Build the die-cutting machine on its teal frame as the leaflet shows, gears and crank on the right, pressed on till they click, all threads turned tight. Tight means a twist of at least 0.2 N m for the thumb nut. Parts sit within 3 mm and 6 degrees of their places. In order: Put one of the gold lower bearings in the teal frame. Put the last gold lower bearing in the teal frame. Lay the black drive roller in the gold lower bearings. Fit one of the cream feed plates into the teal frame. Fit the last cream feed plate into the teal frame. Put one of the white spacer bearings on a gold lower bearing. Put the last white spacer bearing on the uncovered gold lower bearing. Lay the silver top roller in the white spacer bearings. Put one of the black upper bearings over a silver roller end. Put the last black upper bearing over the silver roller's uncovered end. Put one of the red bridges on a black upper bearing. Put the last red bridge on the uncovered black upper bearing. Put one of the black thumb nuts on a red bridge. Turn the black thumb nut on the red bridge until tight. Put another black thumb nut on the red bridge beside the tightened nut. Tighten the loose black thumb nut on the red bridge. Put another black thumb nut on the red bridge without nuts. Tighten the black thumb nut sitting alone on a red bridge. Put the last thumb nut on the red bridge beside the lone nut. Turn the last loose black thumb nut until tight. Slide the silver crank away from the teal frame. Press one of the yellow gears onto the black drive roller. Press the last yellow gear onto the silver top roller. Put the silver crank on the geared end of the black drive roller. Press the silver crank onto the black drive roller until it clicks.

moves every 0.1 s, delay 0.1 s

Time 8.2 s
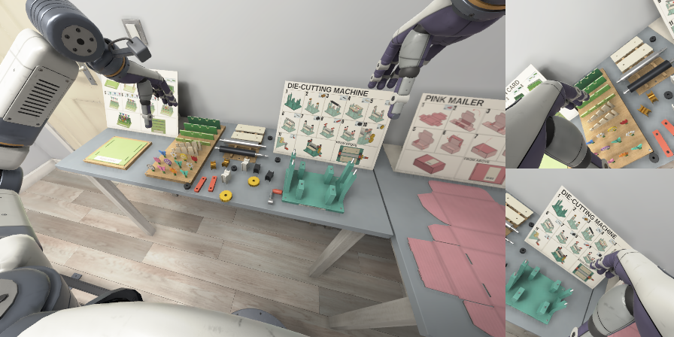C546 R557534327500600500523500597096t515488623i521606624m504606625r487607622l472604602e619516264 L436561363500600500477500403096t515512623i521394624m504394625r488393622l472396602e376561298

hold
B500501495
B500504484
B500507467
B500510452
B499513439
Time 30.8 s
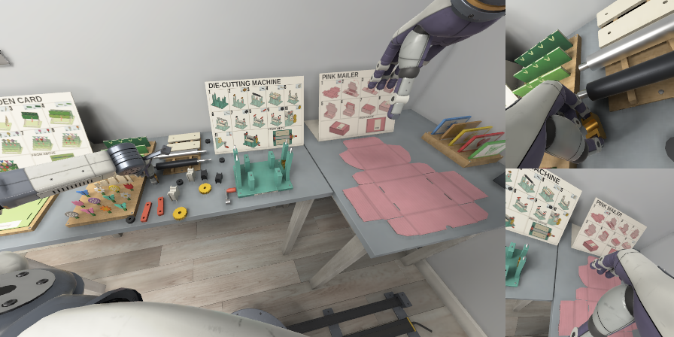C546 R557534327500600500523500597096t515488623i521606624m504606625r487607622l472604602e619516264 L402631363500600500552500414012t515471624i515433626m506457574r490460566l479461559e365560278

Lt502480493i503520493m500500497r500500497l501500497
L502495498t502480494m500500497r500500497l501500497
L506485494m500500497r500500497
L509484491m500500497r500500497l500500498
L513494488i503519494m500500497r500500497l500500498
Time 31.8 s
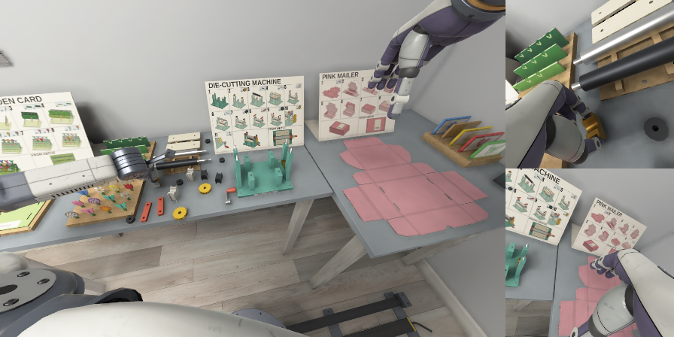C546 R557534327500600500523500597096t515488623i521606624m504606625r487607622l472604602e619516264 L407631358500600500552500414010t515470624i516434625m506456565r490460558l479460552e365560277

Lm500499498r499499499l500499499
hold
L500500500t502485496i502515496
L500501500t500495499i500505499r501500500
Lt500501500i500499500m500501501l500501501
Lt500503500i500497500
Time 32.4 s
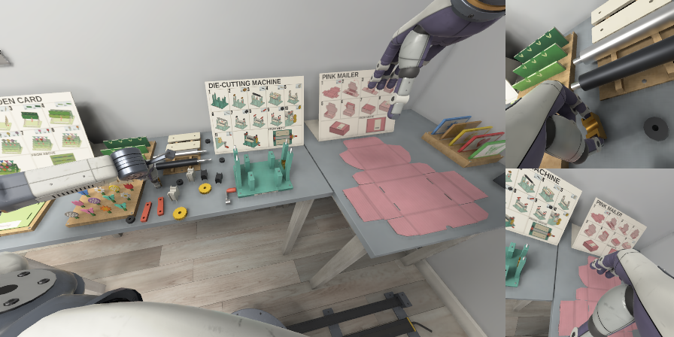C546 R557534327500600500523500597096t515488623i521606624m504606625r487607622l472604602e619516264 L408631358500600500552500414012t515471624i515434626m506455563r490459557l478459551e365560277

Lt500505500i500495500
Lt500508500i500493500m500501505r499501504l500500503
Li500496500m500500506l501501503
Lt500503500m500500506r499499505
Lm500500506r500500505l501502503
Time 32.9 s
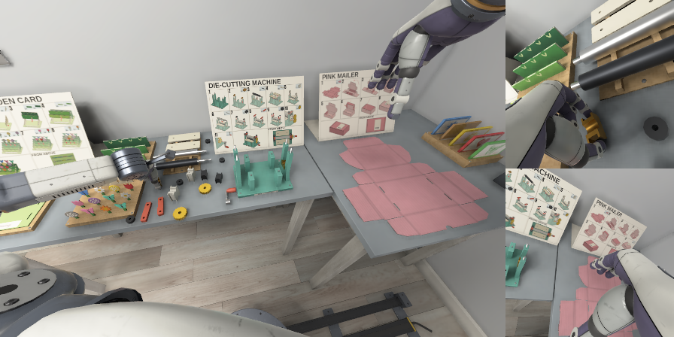C546 R557534327500600500523500597096t515488623i521606624m504606625r487607622l472604602e619516264 L408631358500600500552500414022t515479624i515426626m506457568r490460560l478460554e365560277

hold
Lr500501503l500500502
Lm500499501r500500502l500500501
L500497500l500500501
L500490500l500500501
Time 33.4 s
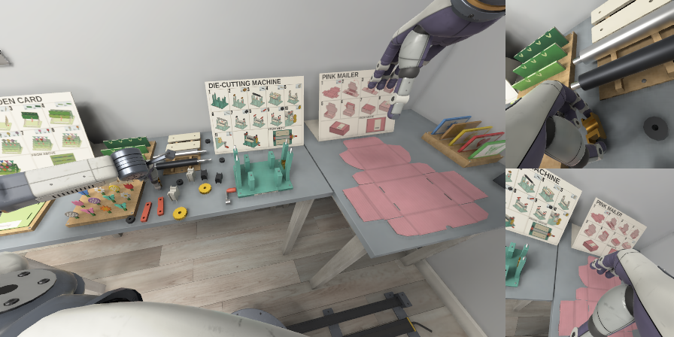C546 R557534327500600500523500597096t515488623i521606624m504606625r487607622l472604602e619516264 L408631358500600500552500414023t515480624i515426626m506457574r490460566l479462558e365560277

L500481500l500499501
L500471500
L500465500
L500469500
L500479500
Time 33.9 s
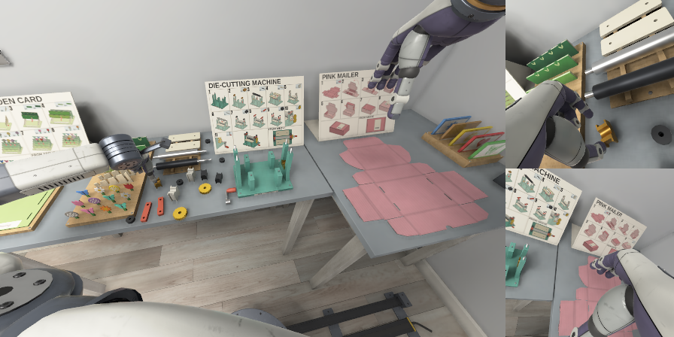C546 R557534327500600500523500597096t515488623i521606624m504606625r487607622l472604602e619516264 L408619358500600500552500414023t515480624i515426626m506456574r490460566l478461559e364557276

L500489500
hold
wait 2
Lt500501500i500499500m500500501
Lt500508501i500491501m499501511r500501505l501501502
Lt500519502i501479501m498486535r499499525l501503515
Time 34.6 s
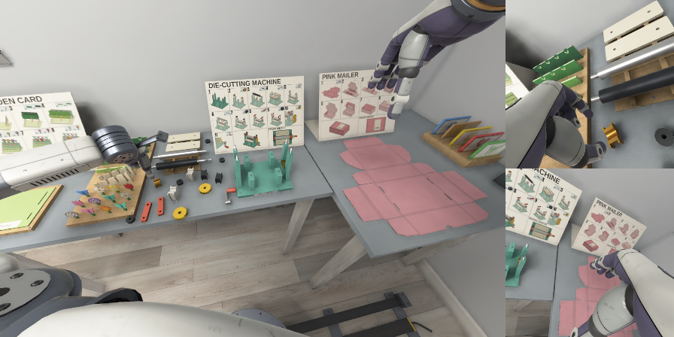C546 R557534327500600500523500597096t515488623i521606624m504606625r487607622l472604602e619516264 L407615358500600500552500414024t515480624i515425626m506457575r490460566l478461559e364555275

Lt500527499i504475499m497456547r497473550l499490538
Lt500523497i502482498m498442536r497443548l494457545
Lt500514497i504488497m500459514r499444526l492436525
Lm501478501r500462504l494451504
Lm500490499r500482498l499477495
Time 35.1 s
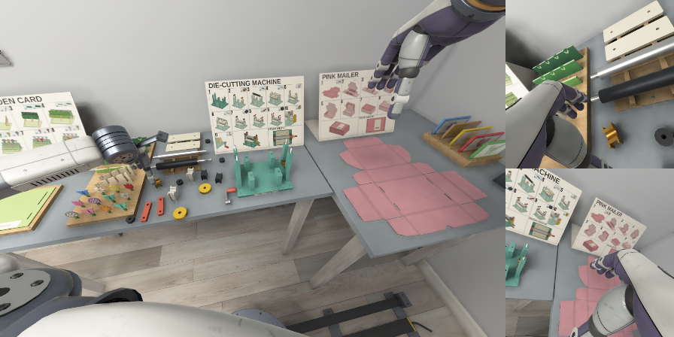C546 R557534327500600500523500597096t515488623i521606624m504606625r487607622l472604602e619516264 L408615358500600500552500414096t515511623i519397625m504401626r487406623l472411608e364555275

Li501497499l501493497
L500500500500503500500t500489501i501510500m500512500r500510499l501511504
L500501500500507500500m500512500r500511500l500507504
L500502500500514500500t500486501i500510500m500512500r500511500l500506503
L499503501500520500500t500488500i500510500m500512500r500512500l500512502
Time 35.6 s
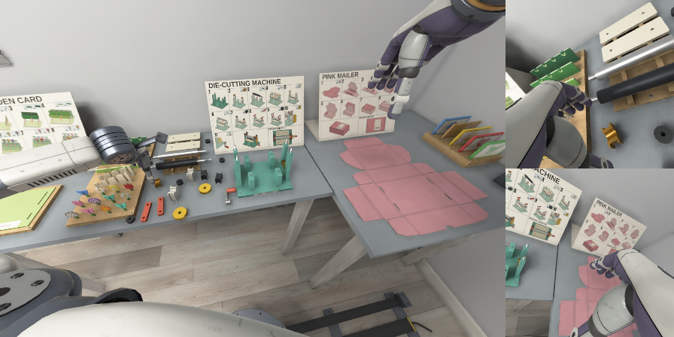C546 R557534327500600500523500597096t515488623i521606624m504606625r487607622l472604602e619516264 L408615358500600500546500411080t515502624i521408626m504406625r487405622l472407608e364555274

L499503501501525500500t500488500i500511500m500512500r500511500l500516502
L499504501501527500500t500488500i500510500m500512500r500511500e495490485
L499503500500528500500t500499500i500501500m500501500r500506500l500500499
L499503501500529500500t500494500i500501500m500501500r500506500l500499500
L499504500500529500500t500497500i500505500m500505500r500505500l500501500
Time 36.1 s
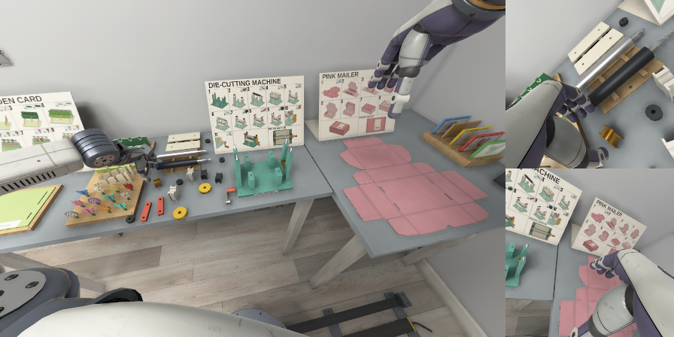C546 R557534327500600500523500597096t515488623i521606624m504606625r487607622l472604602e619516264 L407617358500600500503500400055t515488625i521419626m504419625r487420622l472420609e362549267

L499504501500529500500t500496500i500505500m500505500
L499504501500528500500t500500499i500501500m500501500
L499504501500529500500t500491499i500504499m500502499
L499504501500529500500t500498500i500502500m500502500
L499503501501529500500t500494500i500505500m500503500
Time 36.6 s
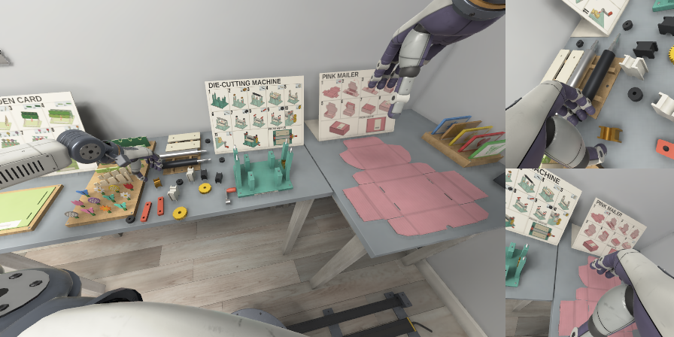C546 R557534327500600500523500597096t515488623i521606624m504606625r487607622l472604602e618515264 L407619358500600500455499411041t515480624i521425625m504424625r487424622l472422609e362548266

L500503501501528499500t500502500i500499500m500500501
L501503501500526499500t500502500i500499500
L500503501500523500500m500499500
L500502501500518500500
L500502500500513500500
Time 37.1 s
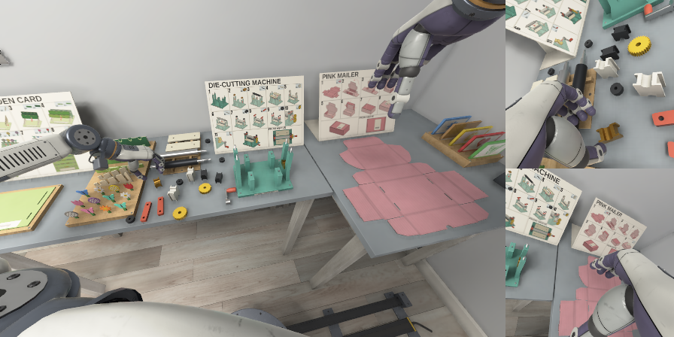C546 R557534327500600500523500597096t515488623i521606624m504606625r487607622l472604602e618515264 L407620359500600500421500439042t515481624i521425626m504424626r487424622l472422609e363552270

L500501500500509500500
L500501500500506500500
hold
hold
hold
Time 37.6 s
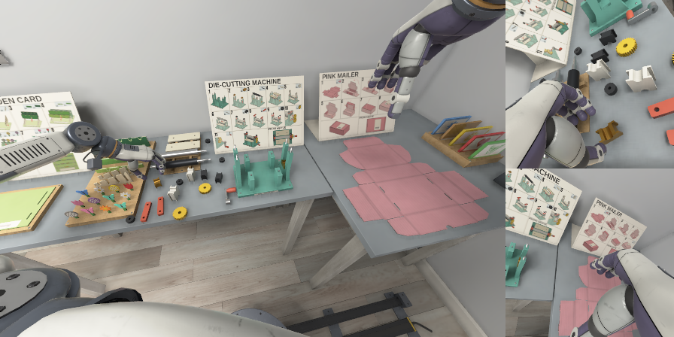C546 R557534327500600500523500597096t515488623i521606624m504606625r487607622l472604602e618515264 L407621359501600500414501449042t515481624i521425626m504424625r487424622l472422609e363554273

L501508497t500496500i500506500m500505500r500506500l500505500
L503516495
L503520494t500496500i500506500m500505500r500506500l500504500
L503519496500499501500t500497500i500506500m500505500r500506500l500505500
L501516497t500497500i500506500m500505500r500506500l500505500
L501512499t500497501i500506500m500505500r500506500l501505500
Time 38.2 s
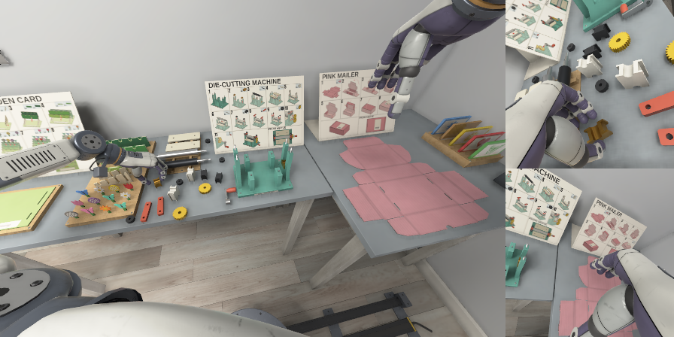C546 R557534327500600500523500597096t515488623i521606624m504606625r487607622l472604602e618515264 L408628357500600500414500448031t515477624i521432626m504431625r487432622l472428609e363555273

Lt500496500i500506500m500505500r500506500l501506500
Lt500495500i500506500m500505500r500506500l500506500
L499500500t500494500i500507500m500505500r500506500l500505500
Lt500499500i500502499m500506500l500505500
Lm500506500r500500499l500506500
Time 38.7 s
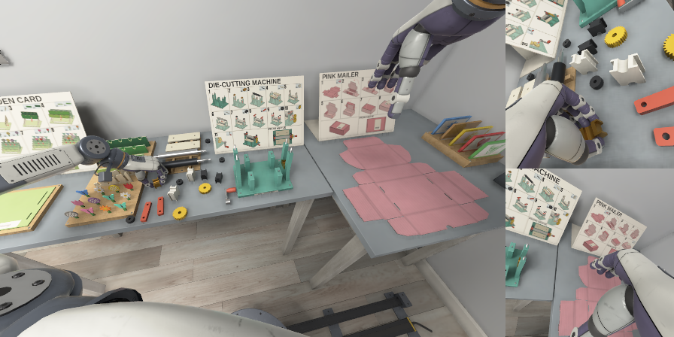C546 R557534327500600500523500597096t515488623i521606624m504606625r487607622l472604602e618515264 L408631357500600500415500448019t515473625i521440626m504439626r487441622l472437609e363555274

Lt500493498i500506498m500501499r500502499l500507500
Lt500484496i499509498m500501498
L500498500t501477494i499512497m500503498r501502499
L500487500t502476493i499513496m500505498r501503499
L503473500500501499500i499514495
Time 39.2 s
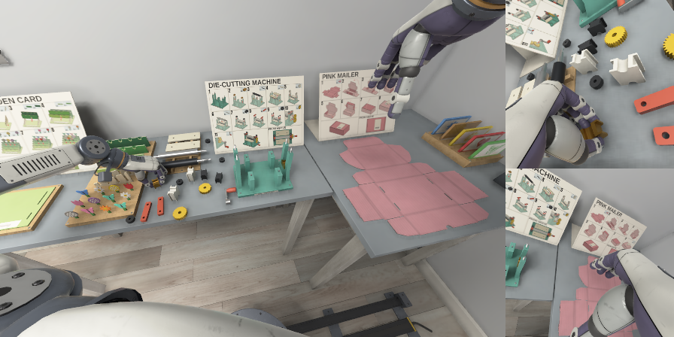C546 R557534327500600500523500597096t515488623i521606624m504606625r487607622l472604602e618515264 L408630357500600500415500448016t515472625i521441626m504441625r487442622l472446609e363555274

L512456501500502499500t501478493i499515494
L524445501501503498500
L533439502501504498500
L537441501501505498500
L542445502501506497500
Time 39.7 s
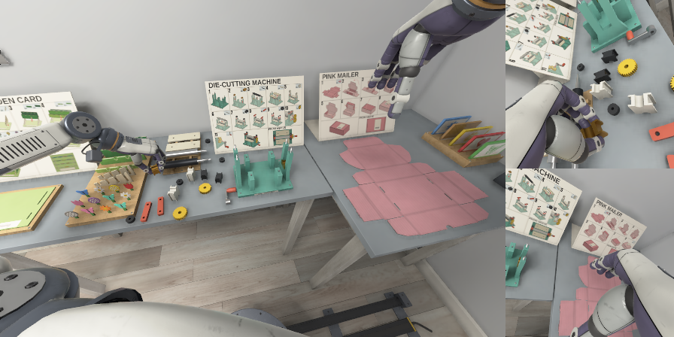C546 R557534327500600500523500597096t515488623i521606624m504606625r487607622l472604602e618515264 L416609357502600501413502451016t516472625i521441626m504441625r488443622l472446609e363553272

L548451502501506496500
L557464502501507496500e513512534
L564479503501508496500e517512538
L569490503502510495500
L570497503502510495500
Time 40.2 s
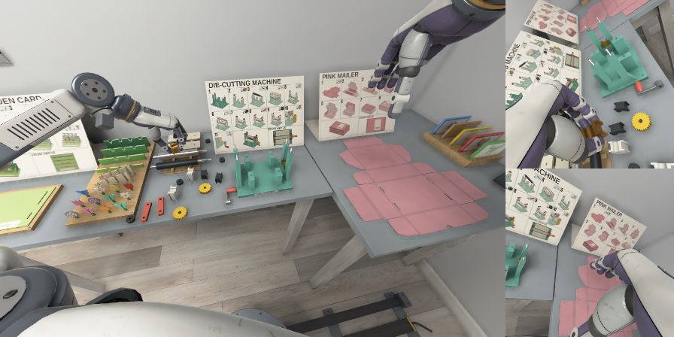C546 R557534327500600500523500597096t515488623i521606624m504606625r487607622l472604602e619515264 L442588358508600503408508462016t516472625i521441626m504441625r488443622l472446609e368558286

L570501503502509495500
L566501503502508495500
L556503502501507495500
L543504501501506496500e524507524
L528504501501504498500
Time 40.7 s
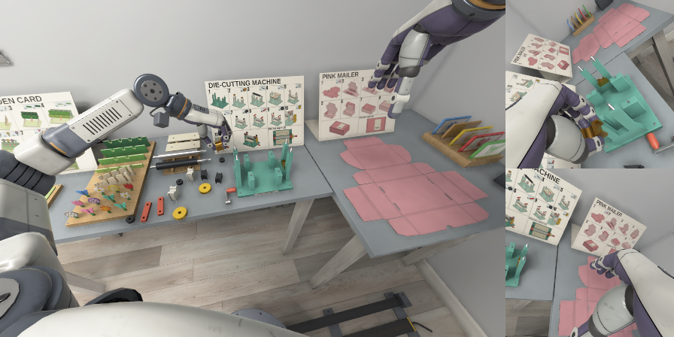C546 R557534327500600500523500597096t515488623i521606624m504606625r487607622l472604602e618515264 L476587359516599504404517477016t516472625i521441626m504441625r488443622l472446609e383566306

L517502501501502499500
L508502500501501499500
hold
hold
hold
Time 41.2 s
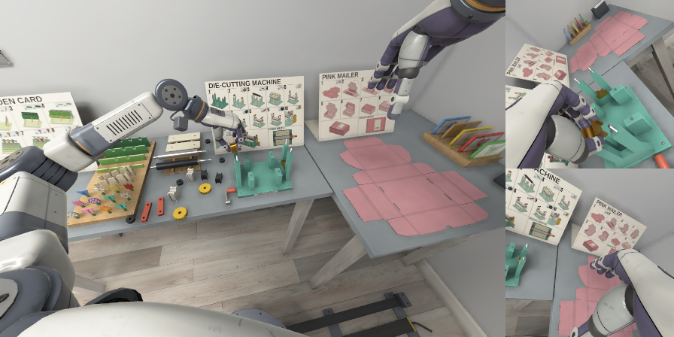C546 R557534327500600500523500597096t515488623i521606624m504606625r487607622l472604602e619516264 L484589360519598504404519481016t516472625i521441626m504441625r488443622l472446609e388568310

Lt500478493i499510497m501505498r501496500l500496500
hold
Lr502496499l500496500
Lr502496499l500495500
Li500512496m500507497r501496499l500494500
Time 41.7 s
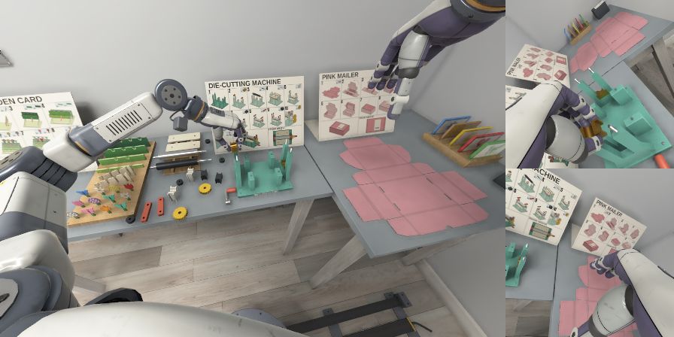C546 R557534327500600500523500597096t515488623i521606624m504606625r487607622l472604602e619516264 L484589360519598504404519481016t515470625i521440627m504439626r489438621l472441609e388568310

Lr499494500l500494500
Lt502480494r498493501l500493500
hold
hold
L499506501500499496500
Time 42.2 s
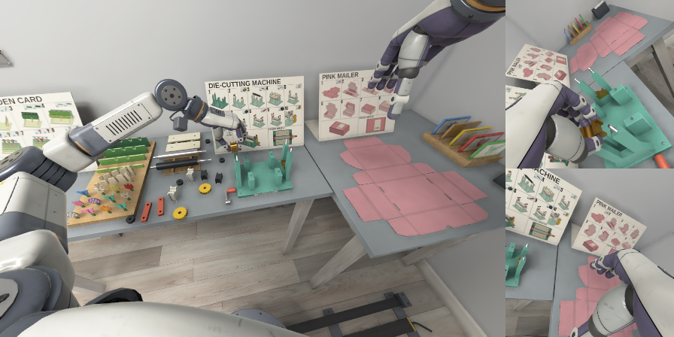C546 R557534327500600500523500597096t515488623i521606624m504606625r487607622l472604602e619516264 L484589360519598504404519481016t514470625i522440627m504439626r488429622l472432609e388568310

L499512501499497493500
L498516501499497494500
L499513500500499497500
L500509500
L501506500
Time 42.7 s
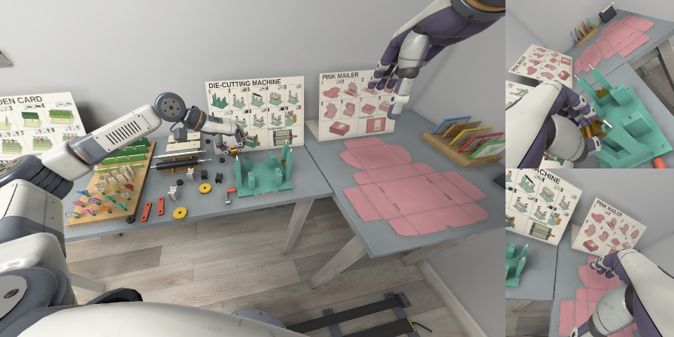C546 R557534327500600500523500597096t515488623i521606624m504606625r487607622l472604602e619516264 L484595360526596504406526478016t514470625i522440627m504439626r488429622l472431609e386571307

L503504501499500504500
L506502501498500508500
L507502501498500513500
L505505501498500514500
L503511501498500510500
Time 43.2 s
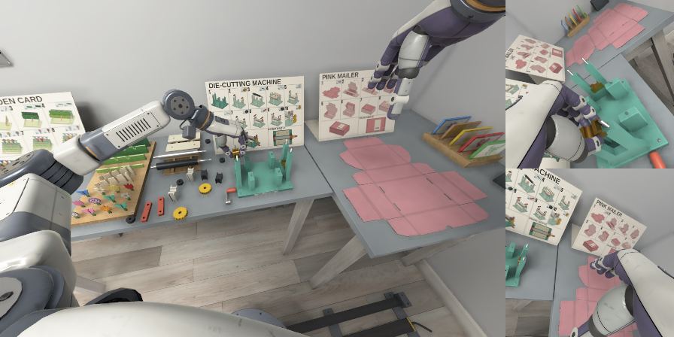C546 R557534327500600500523500597096t515488623i521606624m504606625r487607622l472604602e619516264 L486597360514599502403514478016t515471625i522440627m504439626r488429622l472431609e389570311

L501518500
L500525500
L500527500
L500526500
L500524499e498505497
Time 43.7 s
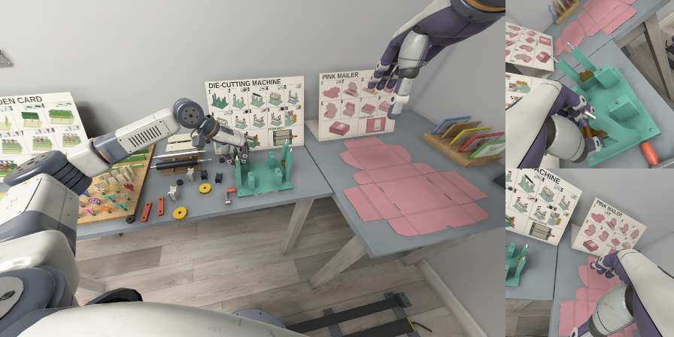C546 R557534327500600500523500597096t515488623i521606624m504606625r487607622l472604602e619516264 L486608360507600500403507478016t515470625i522440627m504439626r488429622l472431609e392572312

L500519499
L500512500
L500506500
hold
hold
